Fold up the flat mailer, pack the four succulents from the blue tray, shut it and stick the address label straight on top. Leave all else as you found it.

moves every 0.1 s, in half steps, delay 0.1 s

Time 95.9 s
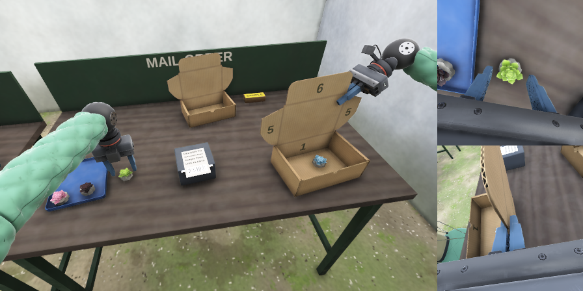C542 R595600405423558474470503595002e729599337 L420645374500600500595500530055e421572247

L502522498500500500497
L502508498
L502500498500500500497
hold
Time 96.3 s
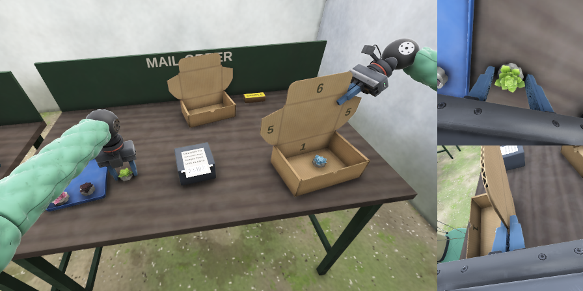C542 R595600405423558474470503595002e729599337 L420650374500600500595500530049e420574248

L502494498500500500497
hold
L502496498500500500497
hold
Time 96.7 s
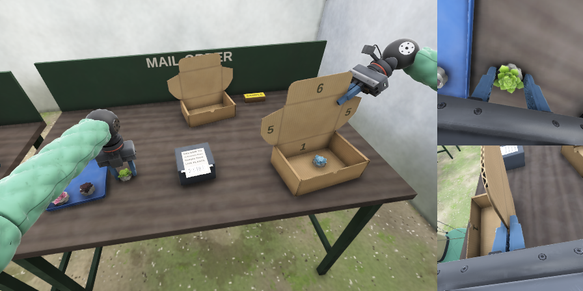C542 R595600405423558474470503595002e729599337 L420650374500600500595500530045e420574248

hold
L502496498500500500497
hold
hold
